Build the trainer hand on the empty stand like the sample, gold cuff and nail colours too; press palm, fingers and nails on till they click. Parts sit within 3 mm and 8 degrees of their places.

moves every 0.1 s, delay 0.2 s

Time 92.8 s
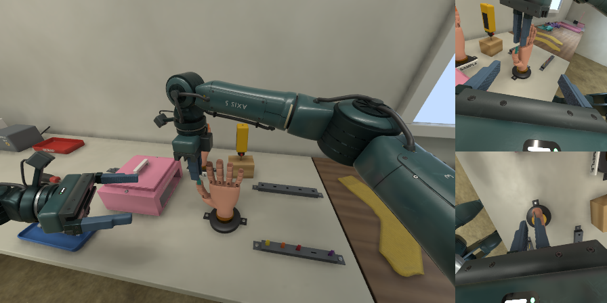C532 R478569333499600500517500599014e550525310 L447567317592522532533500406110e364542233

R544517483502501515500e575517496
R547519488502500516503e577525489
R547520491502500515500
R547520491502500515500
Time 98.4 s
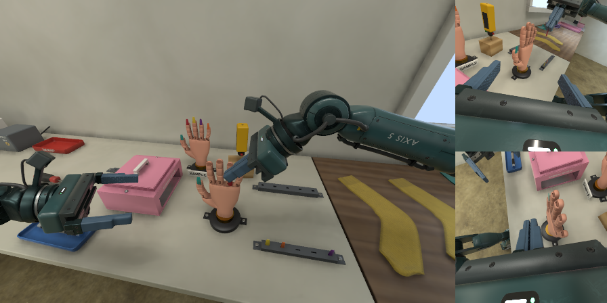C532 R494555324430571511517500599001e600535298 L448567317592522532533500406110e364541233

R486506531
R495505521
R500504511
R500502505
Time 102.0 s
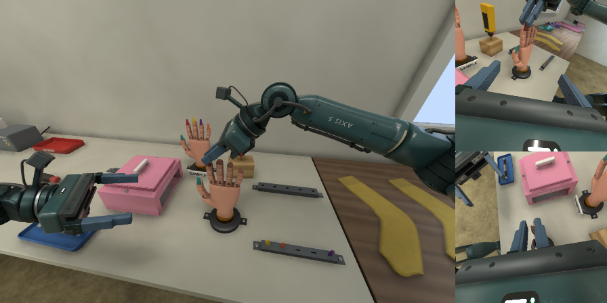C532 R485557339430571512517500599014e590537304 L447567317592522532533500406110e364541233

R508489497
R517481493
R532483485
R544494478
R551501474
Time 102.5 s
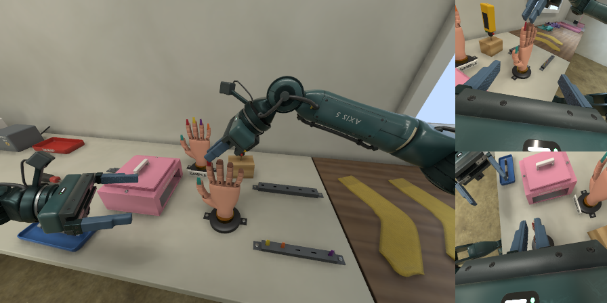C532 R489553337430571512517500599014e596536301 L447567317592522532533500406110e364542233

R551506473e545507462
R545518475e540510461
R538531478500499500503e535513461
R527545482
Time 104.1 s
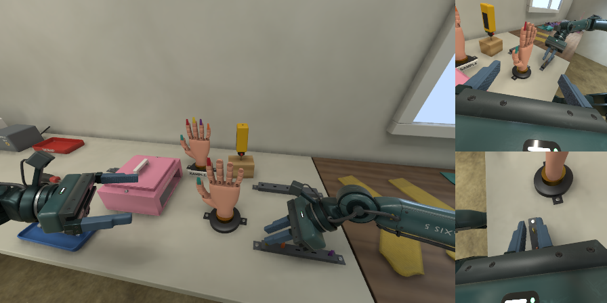C532 R524602316430570512516500599020e625555268 L447567317592522532533500406110e364541233

R500501501
R500506500499501499500
R500511500
R500513500e499500502
R500512500
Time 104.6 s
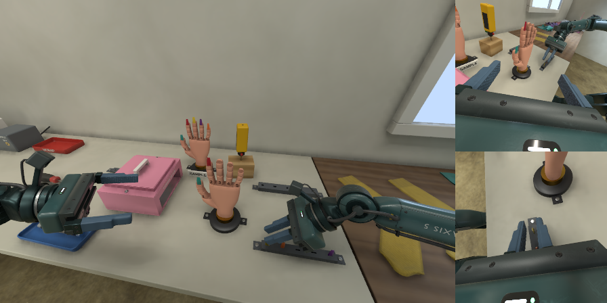C532 R524603316431571512517500599020e624555268 L447567317592522532533500406110e364541233

R500507500
hold
hold
R500500500500500500480
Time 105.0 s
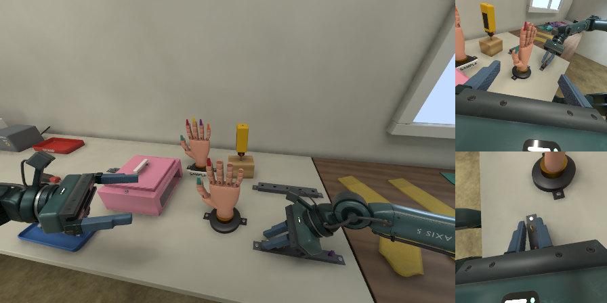C532 R524608316431571512517500598020e624556269 L447567317592522532533500406110e364542233

hold
hold
hold
hold
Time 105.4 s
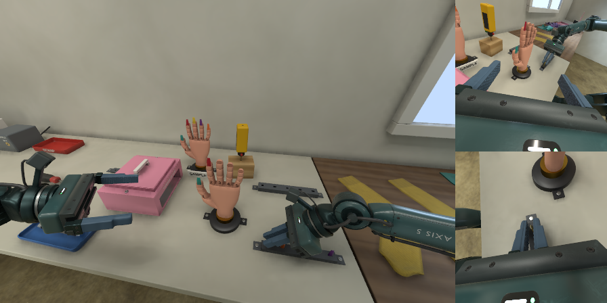C532 R524608316431571512517500599002e624556269 L447567317592522532533500406110e364542233

hold
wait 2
R500489501
R500477501
R497462502
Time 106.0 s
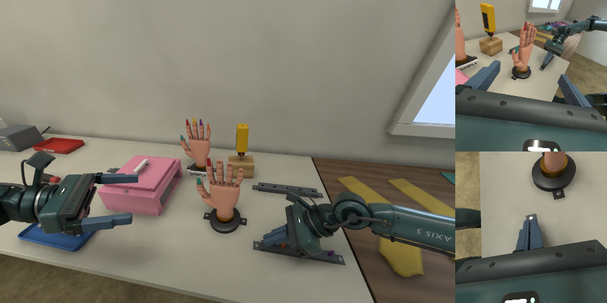C532 R524607316431571512517501599001e624555269 L447567317592522532533500406110e364542233

R492452502
R483448505
R475451506
R470452508
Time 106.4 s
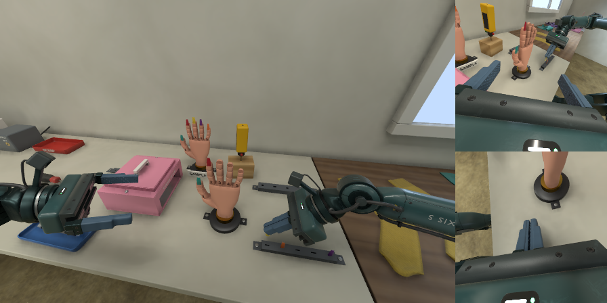C532 R522591317431571512517500598001e623551272 L447567317592522532533500406110e364542233

R469452509e477482534
R469453509e475479533
R469453509e474479531
R469453509e470477529
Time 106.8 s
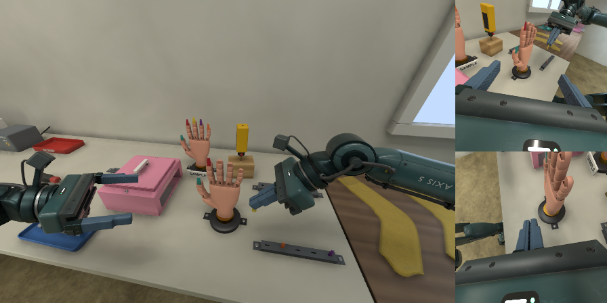C532 R510571320431571512517500598001e614544286 L447567317592522532533500406110e364542233

R469456512
R471473525
R476490535
R485502533
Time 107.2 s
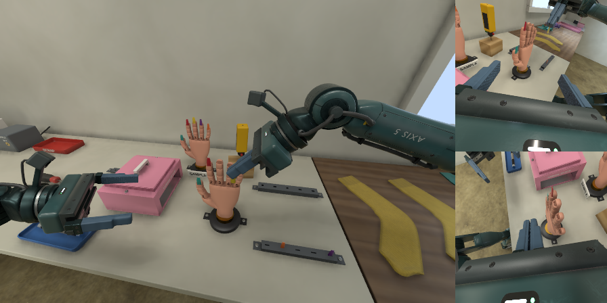C532 R497552324431571512517500599001e601535297 L448567317592522532533500406110e364541233

R494505523
R499504512
R500502506
hold
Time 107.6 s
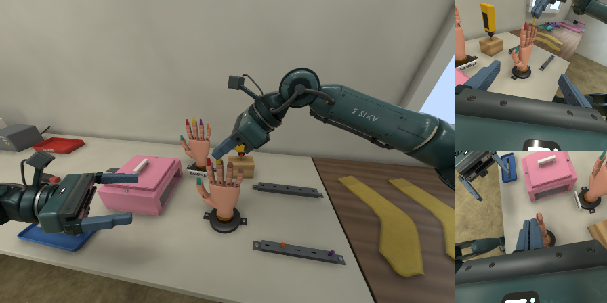C532 R491552336431571512517501599001e595536301 L447567317592522532533500406110e364541233

hold
hold
R501502501
R502504502501499501500
R502506502
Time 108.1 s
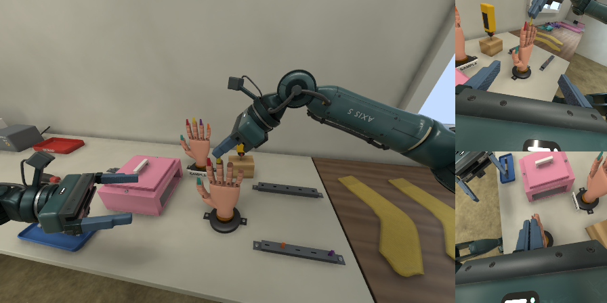C532 R491552337431571512517500599001e595536301 L447567317592522532533500406110e364541233

R501507500
R500511500
R500513500
R500513500
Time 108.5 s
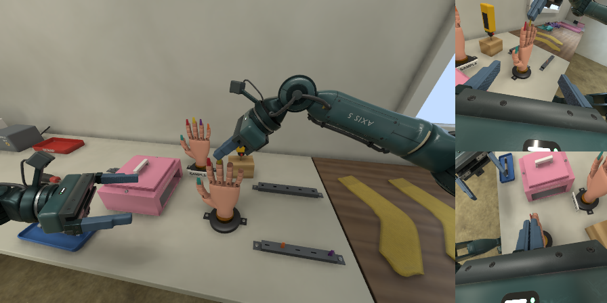C532 R492555338430570512516500599001e596538301 L447567317592522532533500406110e364541233

hold
hold
hold
R500506500
R500501500
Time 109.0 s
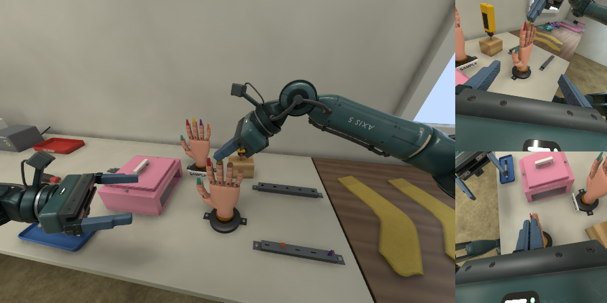C532 R492555338429569513516499599001e596539301 L447567317592522532533500406110e364542234

R500499500
hold
hold
hold
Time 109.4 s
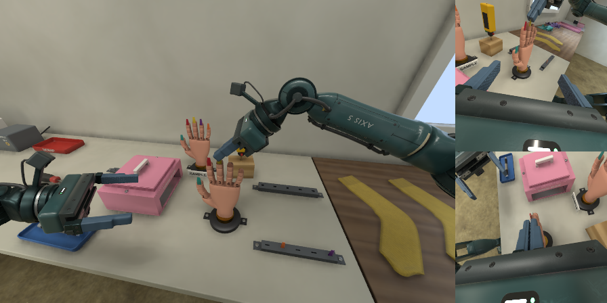C532 R492555337430570512516500599001e596538301 L447567317592522532533500406110e364542233

R500499500500501499513
hold
R501499500500500500500
hold
hold
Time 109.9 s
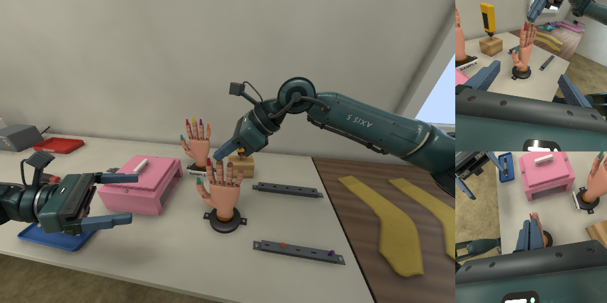C532 R492555337430571512517500599001e595538301 L447567317592522532533500406110e364541233

hold
hold
hold
R506490497
R514481493
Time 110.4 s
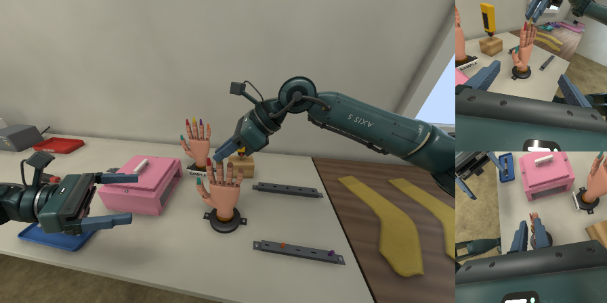C532 R492555338430570512516500599014e596538301 L447567317592522532533500406110e364541233

R528484484
R539495476
R547503473e542503465
R547508474
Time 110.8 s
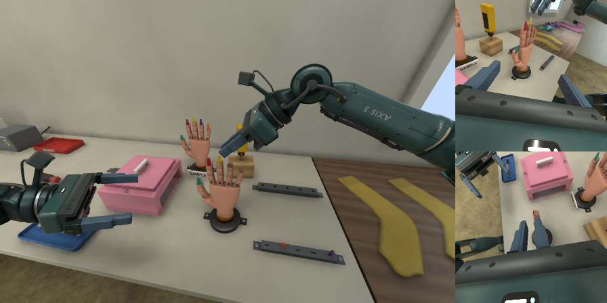C532 R500549333430570512517500599014e605537295 L447567317592522532533500406110e364542233

R546516476
R544524480499500500503
R542531484
R540535486
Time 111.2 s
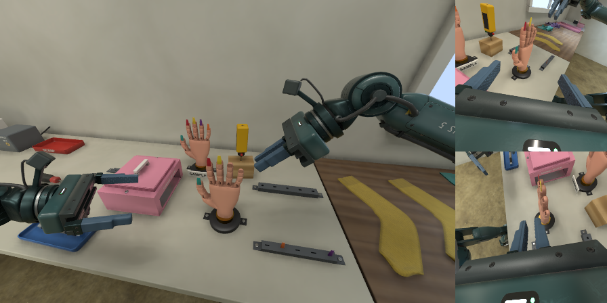C532 R519554323430570512517500599014e621541277 L447567317592522532533500406110e364542233

R540538488
R539538488
R539537488
R539537488
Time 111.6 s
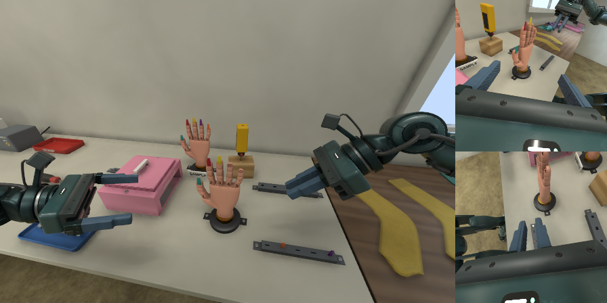C532 R536569317430570512517500599017e630544258 L447567317592522532533500406110e364542233

R539537489500500499503
R538538489
R536539489
R532540490500500500500
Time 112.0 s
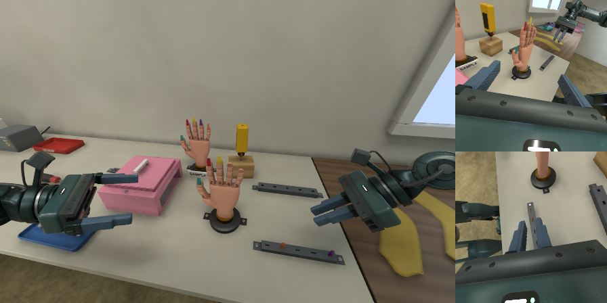C532 R552584313430570512517500599020e633542242 L447567317592522532533500406110e364542233

R521536494
R509529497
R501517499
hold
